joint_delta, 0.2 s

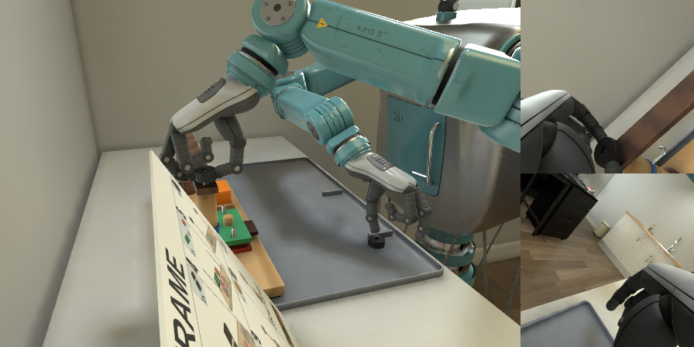R joints 86 -6 -89 85 101 -46 -36, 332 225 58, -10 22 -97, -41 88 24, 46, tips 15 4 124, 15 86 123, 6 44 74. L joints 101 42 -73 88 61 -80 45, 651 236 191, 0 1 -100, -100 -1 0, 13, tips 16 -27 107, 17 -65 108, 7 -45 63. Torso joints 212. Base. Camera 708 698 384, -26 -89 -37, -96 28 -1

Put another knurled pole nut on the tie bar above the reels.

R508490507478524451453485t501511484i501490485m500500499 L499500500499500501499487t500495497i501508496m500500500 B500500500
